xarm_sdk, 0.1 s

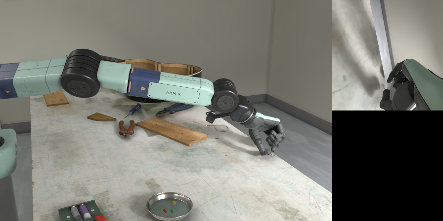R 383 819 5, 49 24 -84, -45 90 0, 6, tips 17 32 106, 18 62 108, 6 44 75, -10 40 66, -21 39 59. Camera 1204 205 473, -89 31 -32, 33 94 -1
arm.set_servo_cartesian([382.7, 818.9, 5.0, -180.0, 33.2, -153.5])
arm.set_gripper_position(53)
arm.move_thumb(17.2, 31.9, 106.1)
arm.move_index(18.1, 62.4, 107.5)
arm.move_middle(6.2, 43.5, 74.5)
arm.move_ring(-9.9, 40.1, 65.9)
arm.move_little(-21.4, 38.6, 59.2)

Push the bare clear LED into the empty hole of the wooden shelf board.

arm.set_servo_cartesian([382.7, 818.9, 0.0, -179.9, 33.1, -153.5])
arm.set_gripper_position(55)
arm.move_thumb(17.7, 32.2, 105.7)
arm.move_index(17.8, 62.0, 107.2)
arm.move_middle(6.2, 43.5, 74.6)
arm.move_ring(-9.9, 40.0, 65.6)
arm.move_little(-21.2, 38.6, 59.2)
